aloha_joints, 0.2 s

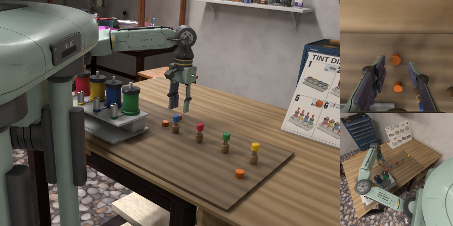R joints -6 111 86 84 -110 -96 -45, 658 -345 64, 0 0 -100, -57 -82 0, 44. Torso joints 597. Base. Camera -534 -393 498, 93 6 -36, 9 -99 6
[-0.104, 1.929, 1.494, 1.467, -1.922, -1.682, -0.792, 0.37, 0.597, 0.000, 0.000, 0.000]

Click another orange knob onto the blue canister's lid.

[-0.107, 1.913, 1.503, 1.479, -1.907, -1.668, -0.796, 0.37, 0.597, 0.000, 0.000, 0.000]
